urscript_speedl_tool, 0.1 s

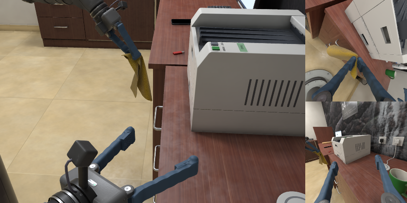R 10 344 375, 66 7 75, 75 -10 -65, 124. L -58 405 902, 62 74 -26, 43 -59 -68, 2. Camera 1288, 0 55 84, 100 0 0

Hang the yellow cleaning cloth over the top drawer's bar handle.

speedl(in_tool([0.000, 0.000, 0.000, 0.00, 0.00, 0.00]), a=5) # right
rq_move(0) # right
speedl(in_tool([0.066, 0.047, 0.100, -0.05, 0.06, -0.60]), a=5) # left
rq_move(251) # left
